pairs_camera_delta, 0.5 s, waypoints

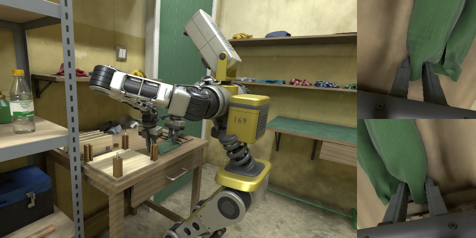R -35 123 1120, -14 98 10, -75 -18 64, 26. L -130 148 982, 3 94 33, 86 15 -48, 19. Base. Camera 1182, 6 -97 -22

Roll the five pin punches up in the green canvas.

R: position x=+0 y=+0 z=+0 rotation rx=+0.0 ry=+0.6 rz=-0.4 grip=-20 | L: position x=+0 y=+0 z=+0 rotation rx=-0.2 ry=-0.1 rz=+0.3 grip=-8 | base forward=+0 left=+0 turn_left=+0.0
